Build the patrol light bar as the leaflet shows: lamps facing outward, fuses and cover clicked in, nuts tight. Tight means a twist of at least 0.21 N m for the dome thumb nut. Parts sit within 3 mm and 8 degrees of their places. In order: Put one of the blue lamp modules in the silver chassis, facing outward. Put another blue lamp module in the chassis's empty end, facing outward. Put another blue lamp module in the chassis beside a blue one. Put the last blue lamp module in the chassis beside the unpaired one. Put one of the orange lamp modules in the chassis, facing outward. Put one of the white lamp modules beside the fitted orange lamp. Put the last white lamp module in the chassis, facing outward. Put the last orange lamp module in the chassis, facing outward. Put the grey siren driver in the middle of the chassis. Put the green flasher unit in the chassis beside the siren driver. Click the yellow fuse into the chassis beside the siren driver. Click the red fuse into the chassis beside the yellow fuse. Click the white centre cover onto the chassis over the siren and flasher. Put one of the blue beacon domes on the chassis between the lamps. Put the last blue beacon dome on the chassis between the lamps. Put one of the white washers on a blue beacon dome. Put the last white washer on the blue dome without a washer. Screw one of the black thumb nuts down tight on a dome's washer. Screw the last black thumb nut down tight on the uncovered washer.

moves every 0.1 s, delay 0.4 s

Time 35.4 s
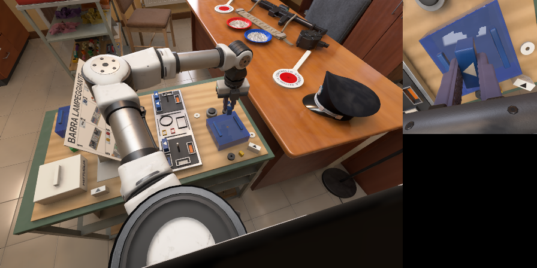C555 R526633366500600501599500515019e445562317

R444500456499496500500e460497436
R444500456499497500500e464499430
R445502457499497500500e470500427
R452510462499497500500
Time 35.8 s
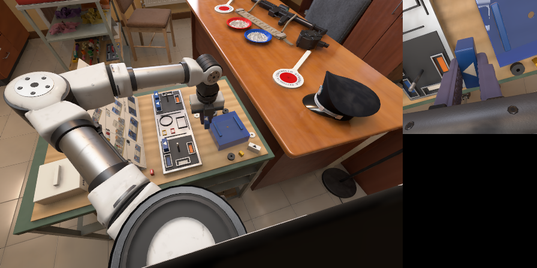C555 R503633347501600501598499520019e425559295

R461519469500497500500
R475532480
R486540489
R495536496
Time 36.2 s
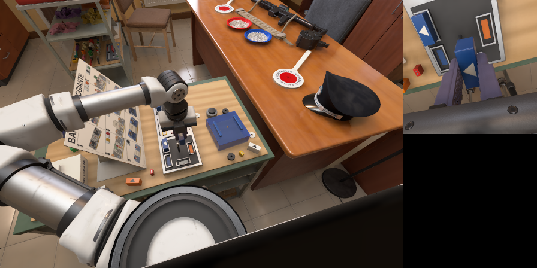C555 R480634330501600500597499524019e413559266

R498525499
R500512500
hold
hold
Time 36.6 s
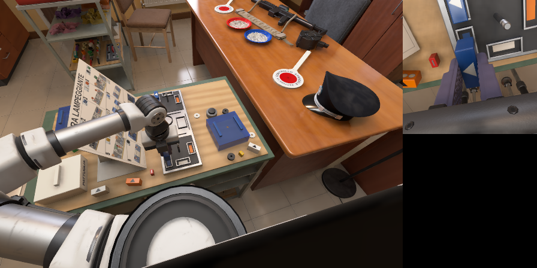C555 R471648322501600500596499526019e411566258

hold
R501501500
R501502500499500500500
R501505500
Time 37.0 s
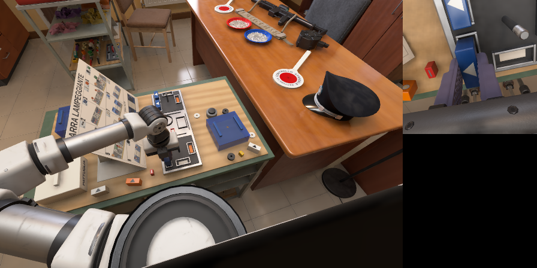C555 R471652322501600501596499526019e410568259

R500507500
R500508500
R500508500
hold
hold
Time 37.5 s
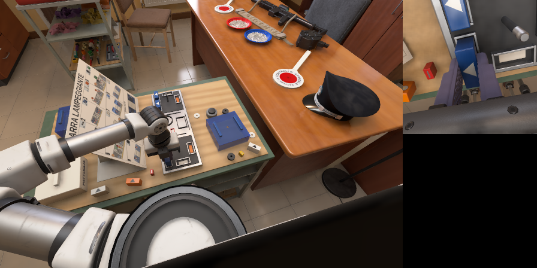C555 R471654322501600500597500526019e411569260

hold
R500501500500500500513
R500500500
hold
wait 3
